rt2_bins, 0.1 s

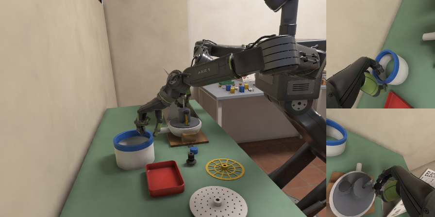R 491 21 146, 0 1 -100, 94 -33 0, 17, tips 14 31 124, 24 64 125, 6 62 125, -10 42 57, -22 41 52. L 626 293 128, 16 19 -97, -91 40 -7, 34, tips 15 -22 124, 24 -71 125, 7 -72 125, -10 -40 66, -21 -39 60. Base. Camera 519 1033 457, 6 -95 -31, -100 -4 -7

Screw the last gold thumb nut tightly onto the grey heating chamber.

0 128 128 127 129 129 86 250 130 128 127 128 128 128 128 128 128 128 128 128 128 129 127 128 128 128 128 128 128 165 128 128 128 128 128 128 128 128 128 128 128 128 128 128 128 128 128 128
